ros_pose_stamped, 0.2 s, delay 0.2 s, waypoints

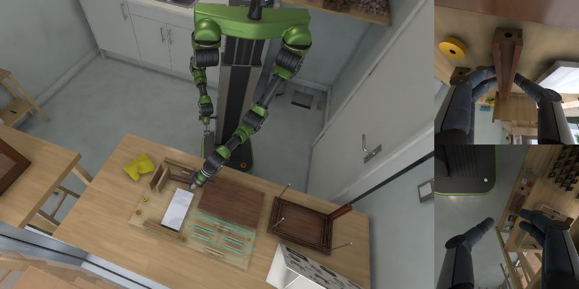R 148 -210 749, 31 4 -95, 94 13 31, 42, tips 0 -30 146, 12 29 146, -12 29 146. L 576 -292 851, -15 -48 -86, 95 -30 0, 20, tips 0 17 144, 12 -20 146, -12 -20 146. Base. Camera 1104 -230 2038, -55 6 -83, 2 100 6
right_pose: {position: {x: 0.1480, y: -0.2096, z: 0.7492}, orientation: {x: 0.650, y: 0.744, z: 0.119, w: 0.104}}
right_gripper: {position: 0.0415}
right_thumb: {thumb_x: 0.0000, thumb_y: -0.0299, thumb_z: 0.1457}
right_index: {index_x: 0.0115, index_y: 0.0287, index_z: 0.1464}
right_middle: {middle_x: -0.0115, middle_y: 0.0287, middle_z: 0.1464}
left_pose: {position: {x: 0.5761, y: -0.2924, z: 0.8506}, orientation: {x: 0.780, y: 0.569, z: -0.211, w: 0.153}}
left_gripper: {position: 0.0199}
left_thumb: {thumb_x: 0.0000, thumb_y: 0.0171, thumb_z: 0.1435}
left_index: {index_x: 0.0115, index_y: -0.0200, index_z: 0.1456}
left_middle: {middle_x: -0.0115, middle_y: -0.0197, middle_z: 0.1459}
base: {forward: 0.0000, left: 0.0000, turn_left: 0.000}

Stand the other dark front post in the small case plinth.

right_pose: {position: {x: 0.1989, y: -0.1606, z: 0.7792}, orientation: {x: 0.681, y: 0.696, z: 0.215, w: 0.074}}
right_gripper: {position: 0.0414}
right_thumb: {thumb_x: 0.0000, thumb_y: -0.0300, thumb_z: 0.1453}
right_index: {index_x: 0.0115, index_y: 0.0293, index_z: 0.1467}
right_middle: {middle_x: -0.0115, middle_y: 0.0293, middle_z: 0.1467}
left_pose: {position: {x: 0.5761, y: -0.2924, z: 0.8906}, orientation: {x: 0.780, y: 0.569, z: -0.210, w: 0.154}}
left_gripper: {position: 0.0047}
left_thumb: {thumb_x: 0.0000, thumb_y: 0.0021, thumb_z: 0.1375}
left_index: {index_x: 0.0115, index_y: -0.0048, index_z: 0.1406}
left_middle: {middle_x: -0.0115, middle_y: -0.0036, middle_z: 0.1399}
base: {forward: 0.0000, left: 0.0001, turn_left: 0.000}
